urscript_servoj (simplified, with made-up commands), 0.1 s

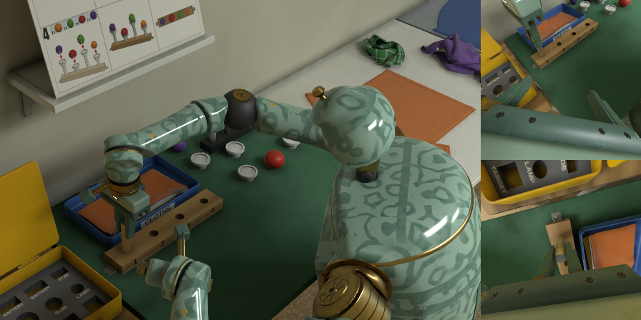R joints 112 4 -98 60 -114 105 -39, 614 -12 96, 0 0 -100, 88 -47 0, 19. L joints 60 55 -38 136 99 -80 7, 467 122 135, 34 -65 -68, -94 -22 -26, 110. Torso joints 187. Base. Camera 172 1055 1172, 15 -78 -60, -97 -24 7
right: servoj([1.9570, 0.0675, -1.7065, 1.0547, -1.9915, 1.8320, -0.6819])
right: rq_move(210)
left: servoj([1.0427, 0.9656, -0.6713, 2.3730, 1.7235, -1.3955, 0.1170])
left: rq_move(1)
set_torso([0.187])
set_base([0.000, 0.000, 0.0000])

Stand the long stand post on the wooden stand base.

right: servoj([1.9220, 0.0663, -1.7141, 1.0511, -1.9990, 1.8035, -0.6718])
right: rq_move(255)
left: servoj([1.0487, 0.9632, -0.6719, 2.3676, 1.7291, -1.3989, 0.1164])
left: rq_move(0)
set_torso([0.186])
set_base([0.000, 0.000, 0.0005])
